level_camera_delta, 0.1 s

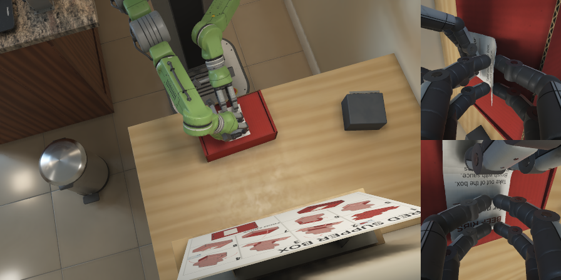R 4 1154 389, 44 88 19, 80 -48 36, 1, tips 19 -6 145, 18 11 147, -18 10 147, -18 -7 146. L -23 1146 455, 25 64 -72, -20 76 61, 1, tips 19 9 145, 18 -8 146, -18 -8 146, -18 9 146. Base. Camera 1253, -7 95 29, 100 8 0

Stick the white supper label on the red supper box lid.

R498515502501500501524t499476507i500500500m500500500r500481506 L501500499500500500517t500512500i500488500m500488500r500512500 B500500500
